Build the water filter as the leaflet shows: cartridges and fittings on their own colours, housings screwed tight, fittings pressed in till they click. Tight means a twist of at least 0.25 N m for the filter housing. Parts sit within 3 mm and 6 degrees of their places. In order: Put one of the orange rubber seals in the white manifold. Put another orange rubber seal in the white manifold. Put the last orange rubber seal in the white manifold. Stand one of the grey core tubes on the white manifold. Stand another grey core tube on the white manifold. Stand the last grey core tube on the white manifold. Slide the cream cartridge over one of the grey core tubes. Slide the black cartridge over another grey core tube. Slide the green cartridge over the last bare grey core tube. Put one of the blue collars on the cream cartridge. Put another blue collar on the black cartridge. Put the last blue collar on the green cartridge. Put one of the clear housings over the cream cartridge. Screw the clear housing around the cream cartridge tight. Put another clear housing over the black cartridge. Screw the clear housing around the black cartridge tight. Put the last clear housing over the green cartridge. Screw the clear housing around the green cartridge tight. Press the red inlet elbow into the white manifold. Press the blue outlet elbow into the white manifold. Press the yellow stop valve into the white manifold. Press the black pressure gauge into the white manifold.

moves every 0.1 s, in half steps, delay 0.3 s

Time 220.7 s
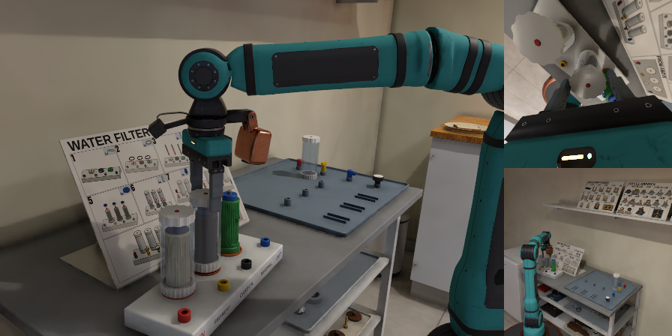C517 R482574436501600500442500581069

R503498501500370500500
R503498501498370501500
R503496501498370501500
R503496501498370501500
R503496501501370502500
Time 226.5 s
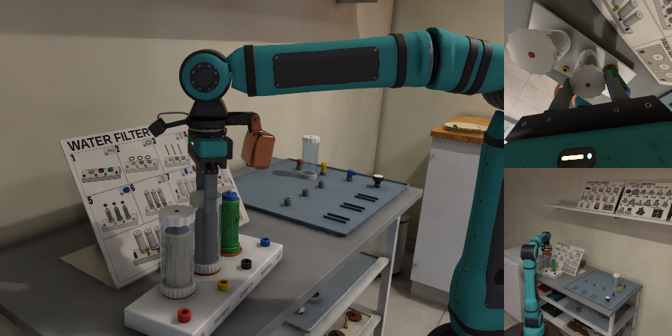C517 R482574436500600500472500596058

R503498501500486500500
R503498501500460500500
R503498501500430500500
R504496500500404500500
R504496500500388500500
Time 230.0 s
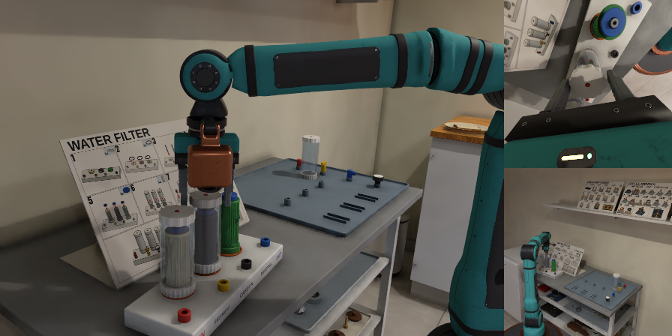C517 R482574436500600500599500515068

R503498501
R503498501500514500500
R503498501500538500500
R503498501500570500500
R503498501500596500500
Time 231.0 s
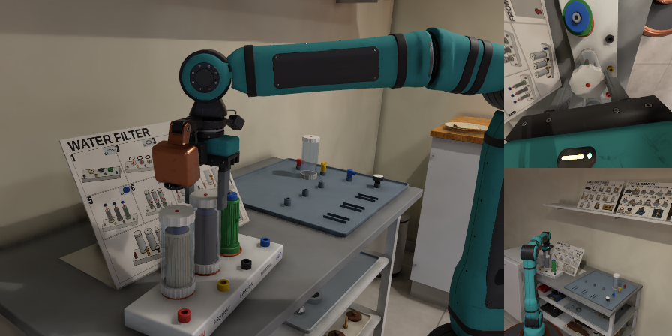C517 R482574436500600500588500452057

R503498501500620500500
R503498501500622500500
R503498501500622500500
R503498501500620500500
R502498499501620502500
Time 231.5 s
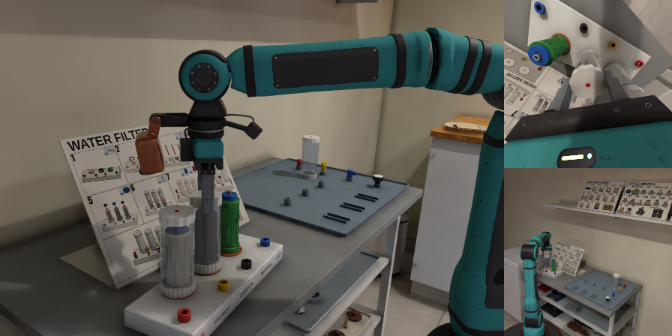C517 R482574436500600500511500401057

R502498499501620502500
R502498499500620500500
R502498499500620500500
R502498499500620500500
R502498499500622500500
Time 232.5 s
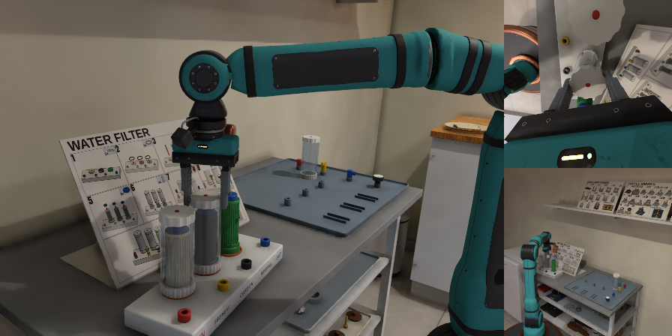C517 R482575436500600500403500524057

R502498499500542500500
R502498499500528500500
R502498499500518500500
hold
hold
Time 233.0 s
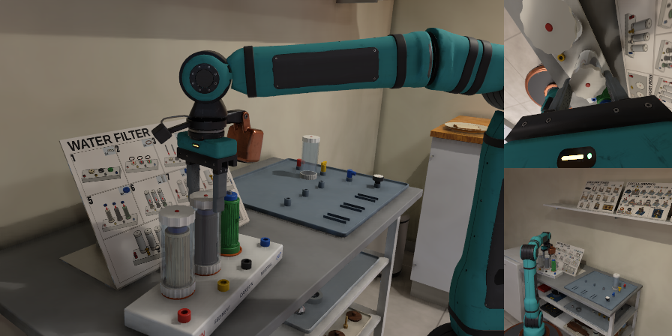C517 R482575436500600500429500570057

hold
R502498499500504500514
R502498499500504500511
hold
hold
R503490501
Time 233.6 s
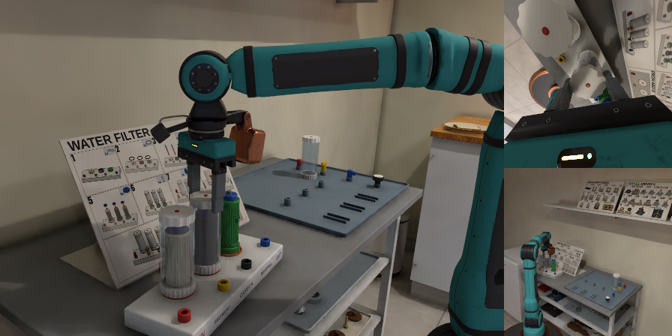C517 R482575436500600500432500573065

R503476501
R505454506
R510434517
R524430546500498500507
R540448587500494500500
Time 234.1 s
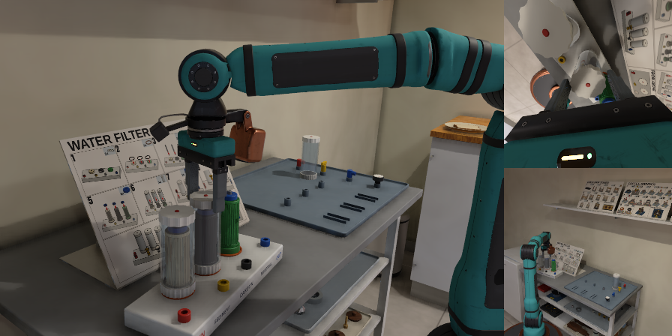C517 R481573436500600500433500574068

R556472622500486500500
R563492641500476500500
R565502644500464500500
R565506646502452499500
R566508648503442501500
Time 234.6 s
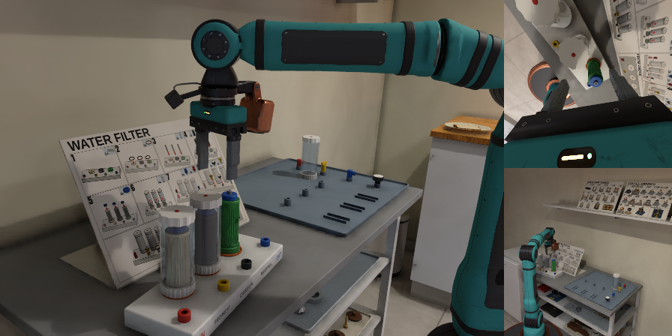C517 R487562450500600500430500572075

R566508648503434501500
R566506648503426501500
R566506648504420498500
R566508648504414498500
R566508648503410501500
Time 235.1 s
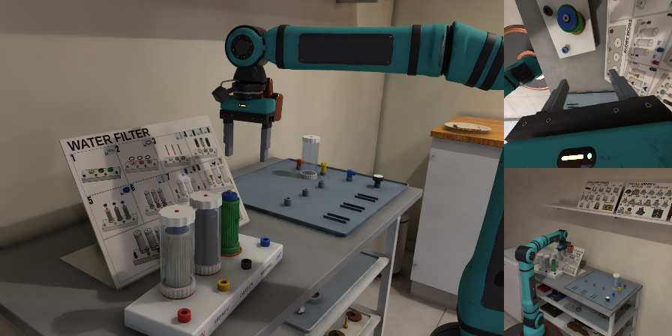C517 R501563483500600499409500541075

R566508648503406501500
R566508648503404501500
R564508649502404499500
R564508649502406499500
R564510649502408499500
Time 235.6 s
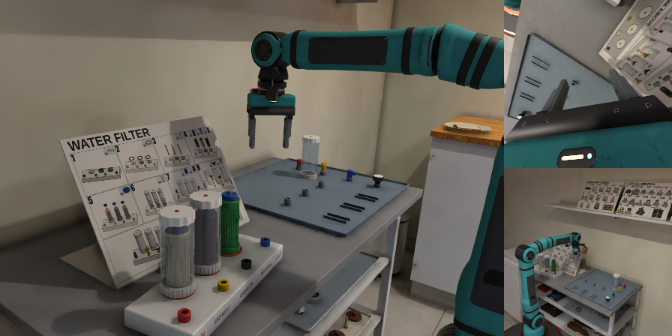C517 R515565517500600499403499475075

R566510648503410501500
R565508646503414501500
R566508648502420499500
R564508647502426499500
R564510649502434499500
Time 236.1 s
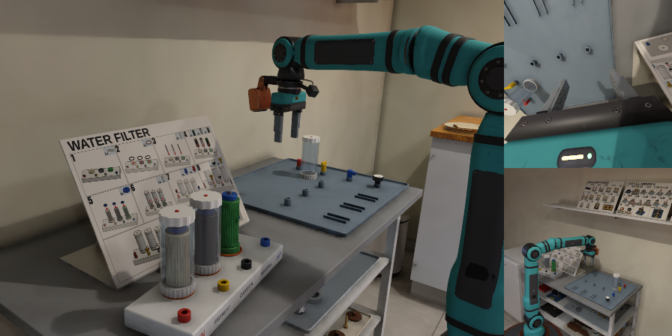C517 R529567550500600499446499416075

R564508647502444499500
R565508646502454499500
R562512639502466499500
R557516628502478499500
R544520601502488499500
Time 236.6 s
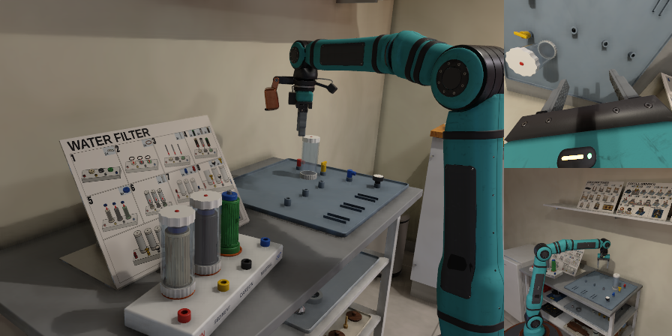C517 R543569584499600499499499400075

R528522566
R516518534
R506510513
hold
R501498497502500499500
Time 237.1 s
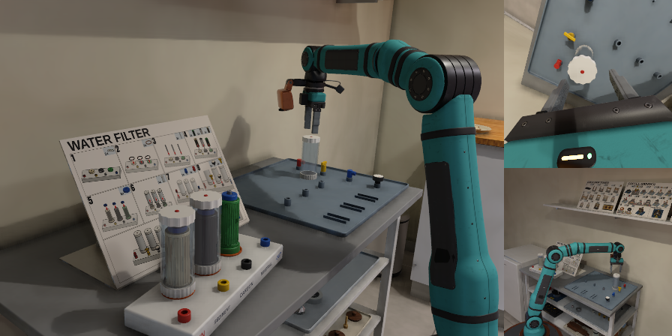C517 R555573611499600499516499401075

hold
hold
hold
hold
hold
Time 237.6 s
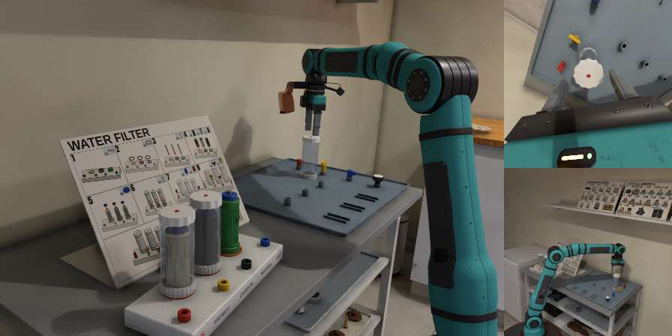C517 R555575613500600500516500401075

R498496496
R497496495
R497498495
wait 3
R501504497
R501514497
R501530497
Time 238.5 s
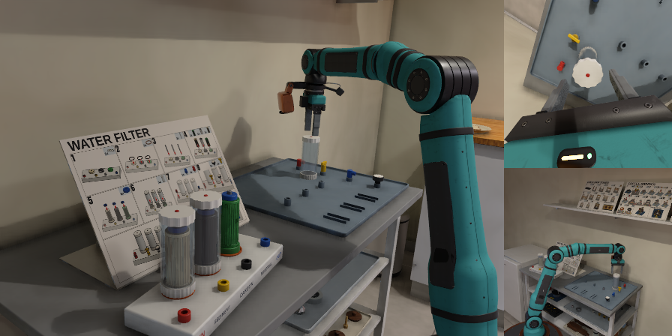C517 R555575612500600500516500401075

R501538497
R501534497
R501524497
hold
hold
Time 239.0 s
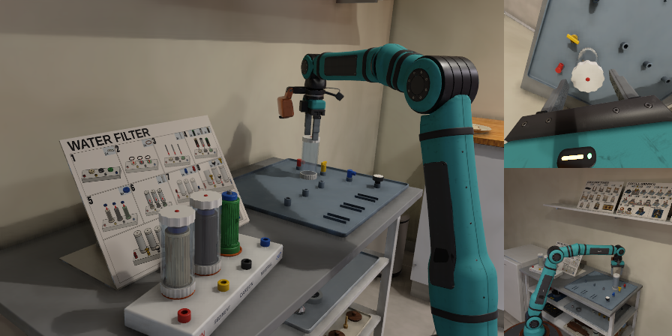C517 R555580612500600500516500401075

hold
R501496497500500500476
hold
hold
hold
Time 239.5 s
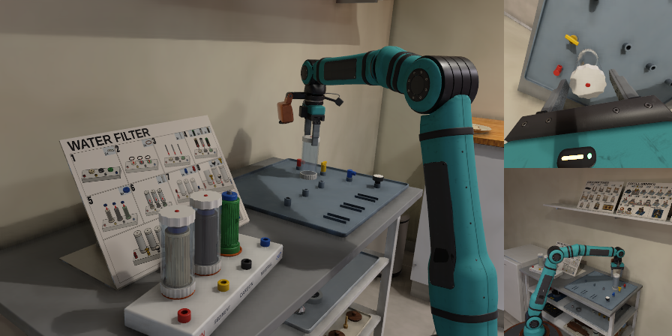C517 R555583612500600500516500401075

R501492497
R501484497
R501470497
R501452497
R500448496
R498454496
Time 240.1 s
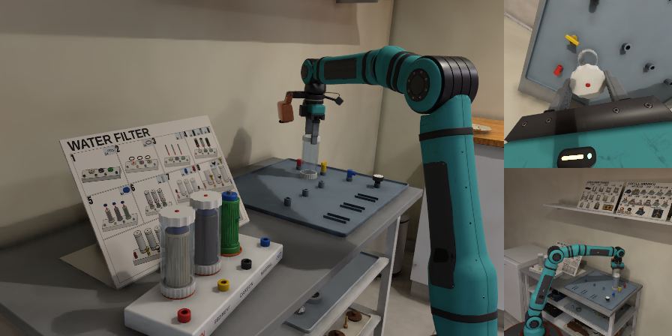C517 R555582612500600500516500401058

R499470498
hold
hold
hold
hold
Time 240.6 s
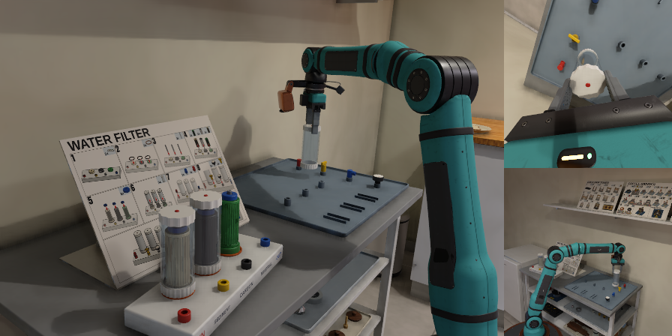C517 R555573612500600500516500401058

R500482496
R498468492
R491444471
R479432446500498500500
R462432409500490500500
R452444383500482500500
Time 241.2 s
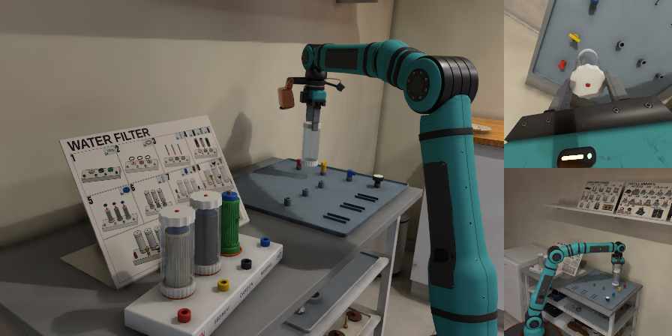C517 R555570612500600500516500401058

R447460366500468500500
R445468362500458500500
R444474361498444501500
R442474361498434501500
R443474359498424501500
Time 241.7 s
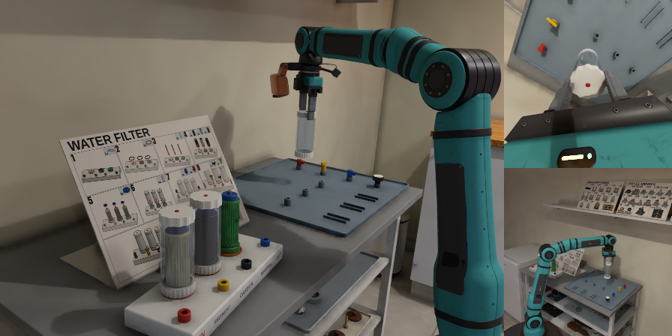C517 R546558589500600500530500405058

R442474360498416501500
R442474360498410501500
R442474361498404501500
R444474361498402501500
R444476361498400501500
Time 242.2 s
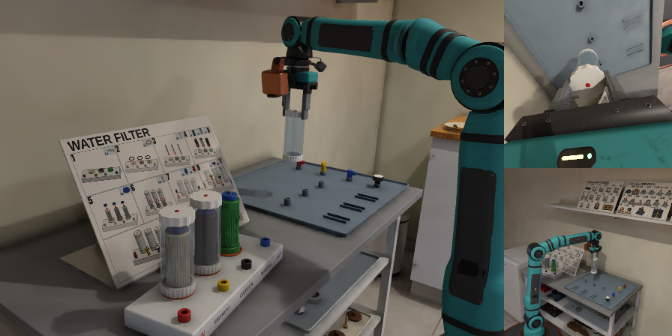C517 R533553558500600500576500435058

R442476360498398501500
R442476360498398501500
R442474361498400501500
R444474361498404501500
R442474361498410501500
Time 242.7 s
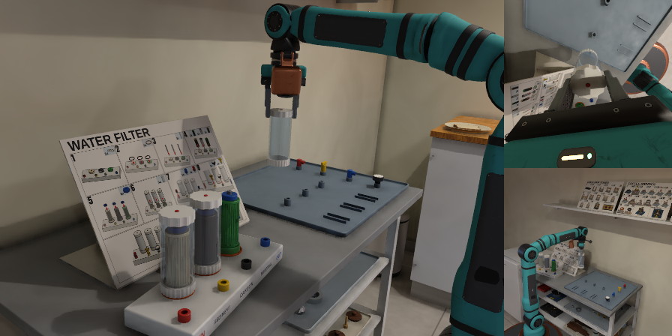C517 R520548526500600500600500508058

R442474360498416501500
R442476361498426501500
R442476361498436501500
R442476361498450501500
R443476363498464501500
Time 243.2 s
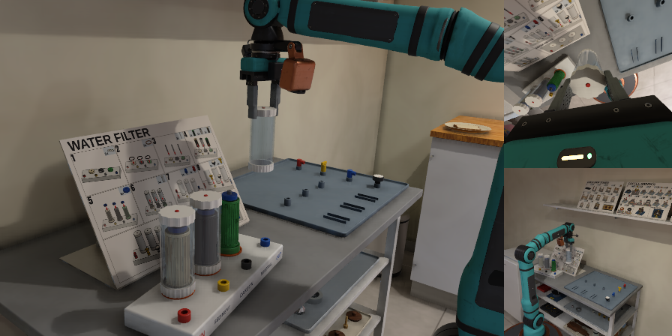C517 R508542495500600500570500572058

R447484372498472501500
R455492389498476501500
R467504420498484501500
R480510452498492501500
R493508479
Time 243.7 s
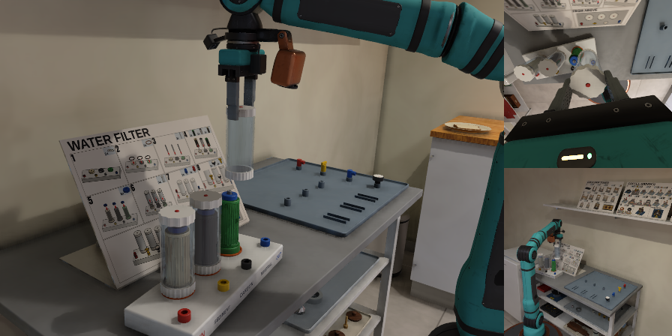C517 R495538464500600501542499591058

hold
hold
hold
hold
hold
R503498503
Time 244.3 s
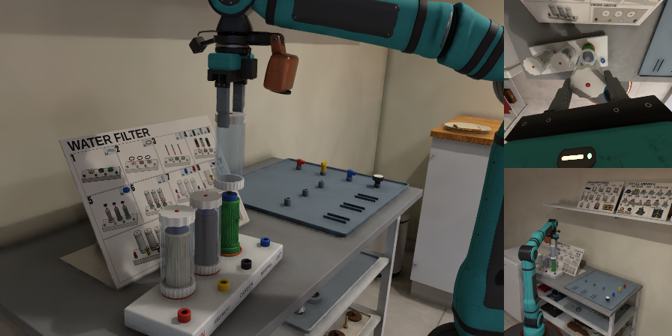C517 R492540456500600500537500593058

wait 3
R503504501
R503512501
R503518501
R503522501
R504534500
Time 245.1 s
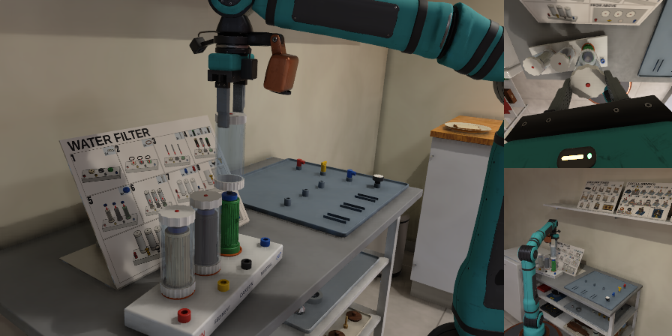C517 R492540456500600500537500593058

R504550500
R502566499
R502580499
R502588499
R503586501
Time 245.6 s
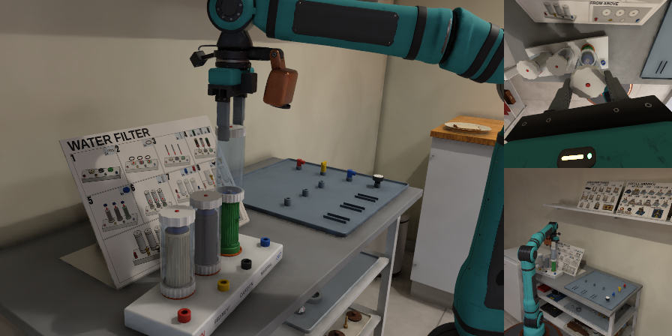C517 R492548456500600500537500593058

R503572501
R503554501
R504536498
R504522498500504500500
R502510499500526500500
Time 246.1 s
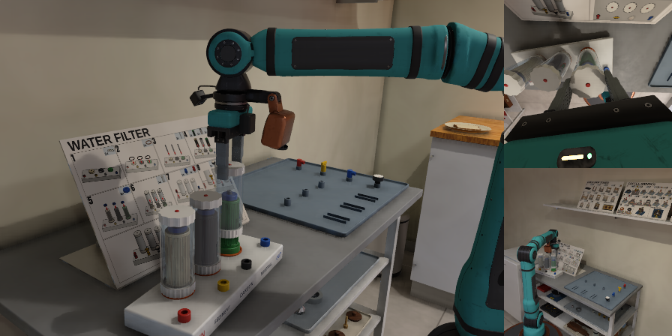C517 R492567456500600500537500593058

R503502501500556500500
R503500501500588500500
R503500501500610500500
R503500501500622500500
R503500501500628500500
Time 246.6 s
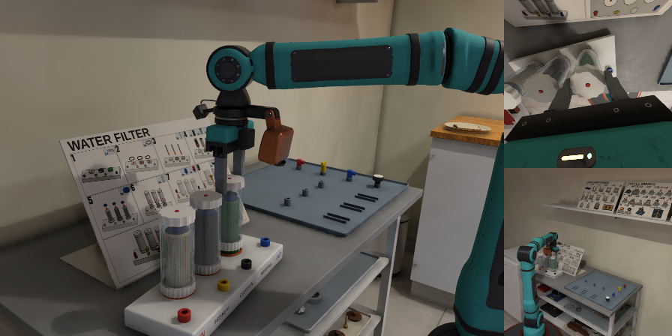C517 R492572456500600500550500586058

R503500501500628500500
R503500501500628500500
R503500503500628500500
R503500503500628500500
R503500503500628500500
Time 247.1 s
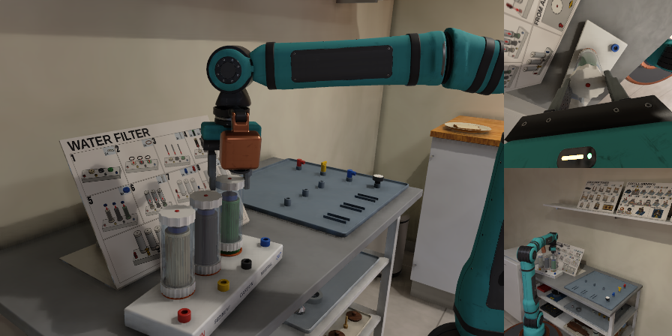C517 R492573456500600500599500511058

R503500503500626500500
R503500503500626500500
R503500503500628500500
R503500503500628500500
R503500501500628500500
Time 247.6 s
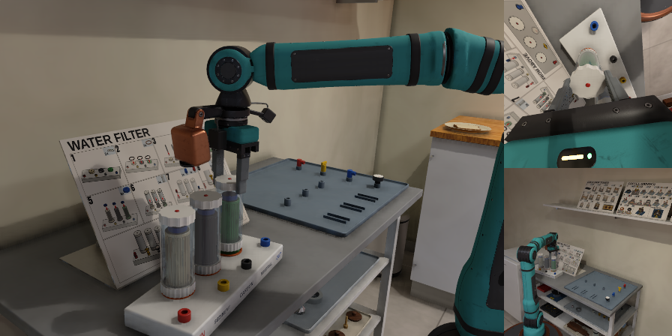C517 R492573456499600500562500422058

R503500501500628500500
R503500501500628500500
R503500501500628500500
R503500501500626500500
R503500501500626500500
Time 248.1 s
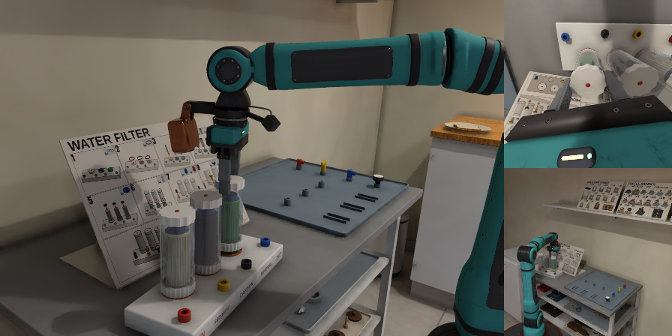C517 R492573456499600500467500406058

R503500501500628500500
R503500501500628500500
R503500501500628500500
R503500501500628500500
R503500501500628500500
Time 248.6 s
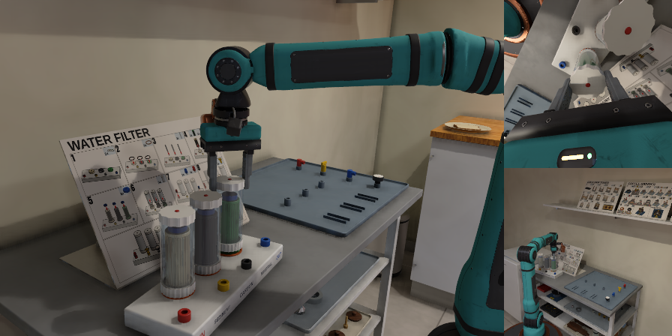C517 R492573456500600500403500477058

R503500501500628500500
R503500501500624500500
R503500501500614500500
R503500501500598500500
R503500501500570500500
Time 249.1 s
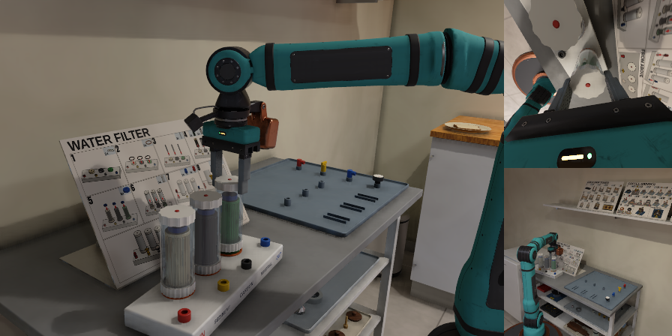C517 R492573456500600500429500570058

R503500501500544500514
R503500501500522500510
hold
hold
R502498499500496500500
